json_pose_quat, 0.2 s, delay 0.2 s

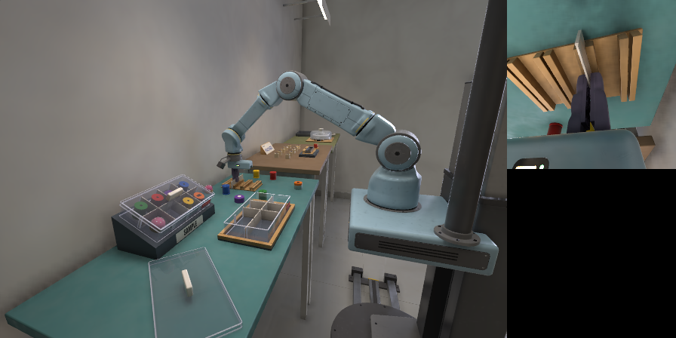R 671 -86 38, 0 0 -100, 100 0 0, 2. Camera 192 870 375, 36 -89 -27, -93 -37 -3
{"arm": {"position": [0.671, -0.086, 0.038], "rotation": [0.000, 0.707, 0.707, 0.001], "gripper": 0.002}}

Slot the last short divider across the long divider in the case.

{"arm": {"position": [0.671, -0.086, 0.044], "gripper": 0.000}}
